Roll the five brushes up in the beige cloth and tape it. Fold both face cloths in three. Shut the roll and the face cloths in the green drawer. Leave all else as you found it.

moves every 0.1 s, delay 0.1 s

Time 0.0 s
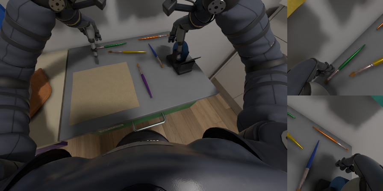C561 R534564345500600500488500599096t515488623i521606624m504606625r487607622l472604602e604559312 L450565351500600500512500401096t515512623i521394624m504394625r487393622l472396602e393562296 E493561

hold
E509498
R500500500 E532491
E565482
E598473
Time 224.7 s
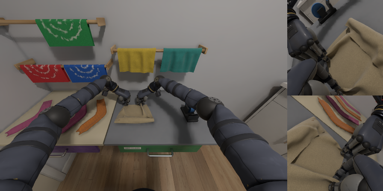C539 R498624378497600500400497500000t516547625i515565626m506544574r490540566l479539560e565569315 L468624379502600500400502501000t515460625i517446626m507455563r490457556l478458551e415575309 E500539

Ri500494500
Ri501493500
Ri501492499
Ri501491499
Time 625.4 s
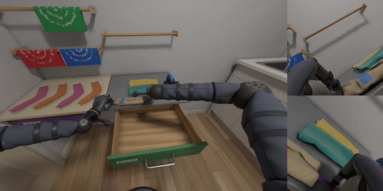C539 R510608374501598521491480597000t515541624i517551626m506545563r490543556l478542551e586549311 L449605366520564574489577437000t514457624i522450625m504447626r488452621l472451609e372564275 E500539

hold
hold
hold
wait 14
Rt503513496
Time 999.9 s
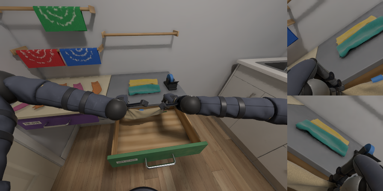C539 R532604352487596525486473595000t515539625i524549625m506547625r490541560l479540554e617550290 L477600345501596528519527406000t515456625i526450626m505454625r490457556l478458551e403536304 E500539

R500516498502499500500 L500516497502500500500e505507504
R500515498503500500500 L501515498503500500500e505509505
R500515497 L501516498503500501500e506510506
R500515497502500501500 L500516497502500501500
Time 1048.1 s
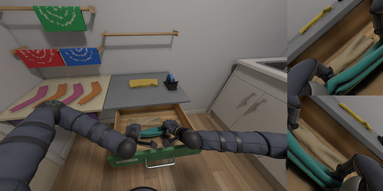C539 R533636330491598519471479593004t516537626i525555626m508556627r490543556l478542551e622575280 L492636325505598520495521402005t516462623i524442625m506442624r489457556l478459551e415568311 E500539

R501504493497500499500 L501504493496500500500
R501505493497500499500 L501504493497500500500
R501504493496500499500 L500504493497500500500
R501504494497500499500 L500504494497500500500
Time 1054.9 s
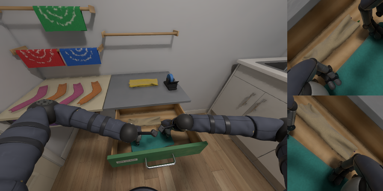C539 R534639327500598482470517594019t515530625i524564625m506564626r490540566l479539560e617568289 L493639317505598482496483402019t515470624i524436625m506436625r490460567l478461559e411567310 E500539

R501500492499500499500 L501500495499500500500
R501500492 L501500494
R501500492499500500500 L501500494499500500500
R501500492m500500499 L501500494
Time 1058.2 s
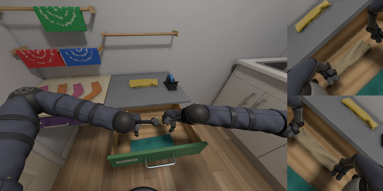C539 R533611329495600495470503595043t515518625i524576626m506576626r490540566l479539560e621557285 L492611324507600497495497400043t515482624i524424625m506424625r490460567l478461559e408550309 E500539

R496480528505500501500 L496480528505500500500
R496482530505500502500 L495482531505500500500
R496484530505500502500 L495484530505500501500
R496483531505500501500 L496483531506500500500
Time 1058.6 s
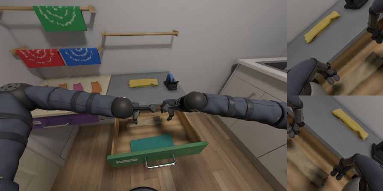C539 R532604342493600503470495595043t515518625i524576626m506576626r490540566l479539560e619555288 L491603336506600504495504400043t515482624i524424625m506424625r490460567l478461559e405547307 E500539

R496483532505500501500 L496483532506500500500e496491497
R495483532506500501500 L495484532505500500500
R495485531505500501500e490495510 L496485531505500500500
R496490532504501501500e488493511 L496489532504500500500
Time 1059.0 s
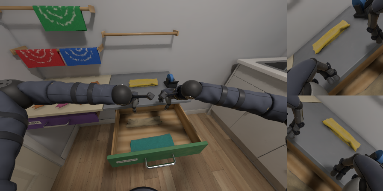C539 R530596356491599510470488595043t515518625i524576626m506576626r490540566l479539560e615553293 L489596351506599511495512401043t515482624i524424625m506424625r490460567l478461559e404544306 E500539

R496494534503501501500e487496512 L496494534503500500500
R495497535503500500500 L495498535502500500500
R495500536 L495500535502500501500
R495502536502500500500 L495502535
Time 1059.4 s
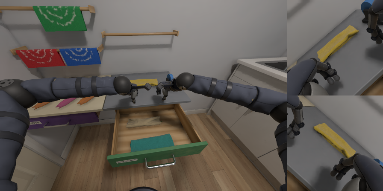C539 R528595371491599513470485594043t515518625i524576626m506576626r490540566l479539560e608552298 L487595366506599514495515401043t515482624i524424625m506424625r490460567l478461559e406545307 E500539

R495501536 L495501536502499500500e507503504
R495501535 L495501536e510501505
R496501535502501500500 L495501536502500500500e510502505
R495501535 L496502535
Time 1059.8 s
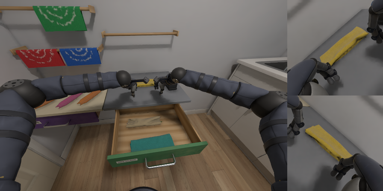C539 R526596387491599514471484594043t515518625i524576626m506576626r490540566l479539560e599553305 L485595382505599516495516401043t515482624i524424625m506424625r490460567l478461559e410546310 E500539

R495502536502500500500 L495502535502500500500
R495502536502500500500 L495502536
R495502536502500500500 L495502536502500500500
R495504535 L495504535
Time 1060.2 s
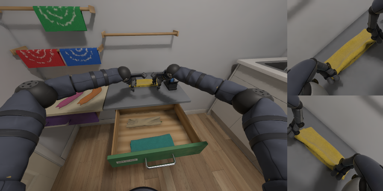C539 R523597403491598516470482594043t515518625i524576626m506576626r490540566l479539560e587555311 L483597398505598518495518402043t515482624i524424625m506424625r490460567l478461559e417549312 E500539

R496506534e466504513 L496506534e521506507
R496507533e463504509 L496508533e524507507
R496507531e459505508 L496508529e524508507
R496507523 L497507522
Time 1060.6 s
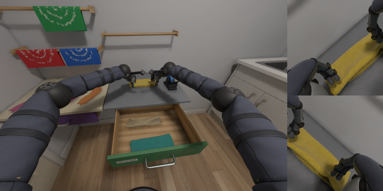C539 R522600417491598516470482594043t515518625i524576626m506576626r490540566l479539560e570557315 L481600412505598518495518402043t515482624i524424625m506424625r490460567l478461559e427552315 E500539

R497505514 L498504514
R499501506 L500501506
hold
hold
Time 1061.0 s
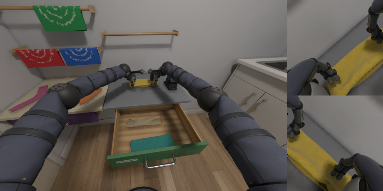C539 R521601421491598517470481594043t515518625i524576626m506576626r490540566l479539560e563558316 L480601416505598518495519402043t515482624i524424625m506424625r490460567l478461559e431553316 E500539

R501500500501500500500 L500500500
hold
R500500500
R499500500 Lt500504500i500496500m500497500
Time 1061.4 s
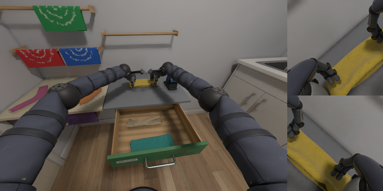C539 R521601421491598517470481594043t515518625i524576626m506576626r490540566l479539560e564558316 L480601416505598519495519402043t515482624i524424625m506424625r490460567l478461559e431553316 E500539

R499501501 L500501501
R499503503500501499500 L500503504499500501500m500497500
R498505506500501498500 L500505508498500501500
R498508507501500498500 L499507509497499500500
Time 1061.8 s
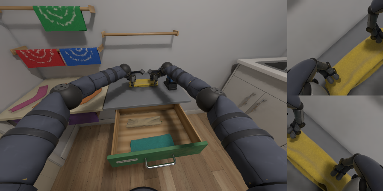C539 R521602422493598518471481594043t515518625i524576626m506576626r490540566l479539560e559558317 L480602418504598517495517402050t515486624i524421625m506421625r490460567l478461559e434554317 E500539

R498510507 L499509508497500500500
R498510505501500499500 L499510507498500500500
R498509502 L499508505
R500507501500501499500 L499507502
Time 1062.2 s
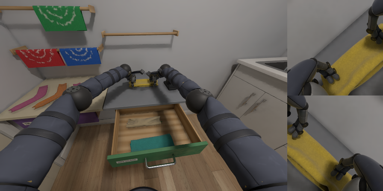C539 R520606424494598519470481593043t515518625i524576626m506576626r490540566l479539560e552560316 L480606420505599514495514401050t515486624i524421625m506421625r490460567l478461559e441557317 E500539

R500505500 L500505500
R500503500 L500503500
L500502500
hold
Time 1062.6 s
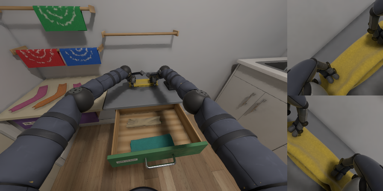C539 R520608425495598518471481594043t515518625i524576625m506576626r490540566l479539560e549561316 L480608421505599514495514401050t515486624i524421625m506420625r490460567l478461559e442558317 E500539

hold
hold
R500500499 L500500499
R500501498 L500500498
R501501497499500500500 L501500496
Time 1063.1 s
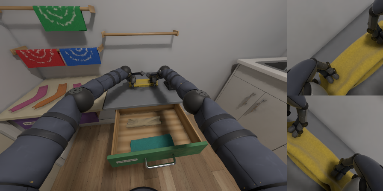C539 R520608424495598519471481594043t515518625i524576626m506576626r490540566l479539560e552561316 L480608420504599514495514401050t515486624i524420625m506420625r490460567l478461559e441558317 E500539

R501500494 L501501494
R501500492499500500500 L501501492m501501500
R502501490 L501500490
R501500488499499500500 L502500488
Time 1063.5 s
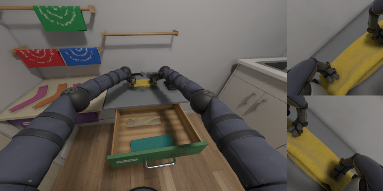C539 R520608422495598517471482594043t515518624i524576626m506576626r490540566l479539560e561561316 L480608418504599514495515401050t515486624i524420625m507420625r490460567l478461559e436558317 E500539

R501500487498499500500 L501501488
R502500488i500499500 L501501488e487493499
R502500488498500500500e517495498 L502500487499500500500m499501500e487493499
R502500488 L502500487
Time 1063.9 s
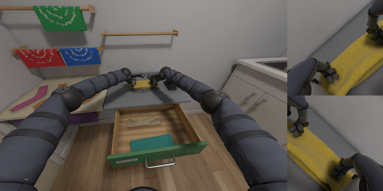C539 R521608416495599516470483594043t515518625i524576626m506576626r490540566l479539560e570560315 L481607412504599515495515401050t515486624i524420625m507421625r490460567l478461559e430555316 E500539

R502500488 L501501488
R502501489499500501500m500499499 L501500489
R501500490498500501500 L502500490
R501500493 L501500493
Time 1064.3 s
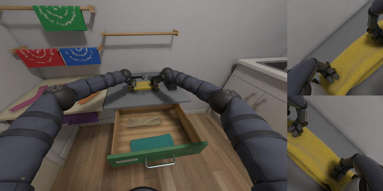C539 R522608412494599514471485594043t515518625i524576626m506576625r490540566l479539560e576559314 L482608407504599514496514401050t515486624i524420625m506421625r490460567l478461559e425554315 E500539

R500499496 L501500496
R500500498
Lm500500501
Rm499500501
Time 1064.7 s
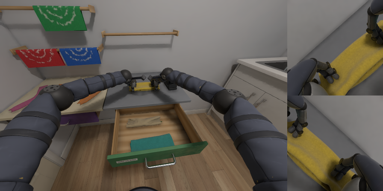C539 R522608410494599513471485594042t515518625i524575626m506575625r490540566l479539560e577559314 L482608406504599514495514401050t515486624i524420625m506421625r490460567l478461559e424554315 E500539

hold
L500501499
R500500497 L500501497
R501500493i500500499 L500501493m500500499
R502500488 L501500488
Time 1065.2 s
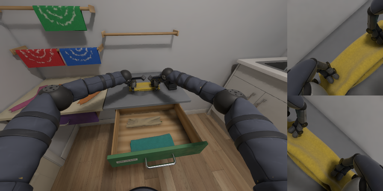C539 R522608408494599513470485594043t515518625i524575625m506576626r490540566l479539560e579559313 L482608404504599514496514401051t515486624i524420625m506420626r490460567l478461559e423554315 E500539

R503500484m501500500 L503500483i500501500
R503500480 L503500480m501501500
R503500479 L502500479e489495497
R503501478i500500501 L503500478e487494495
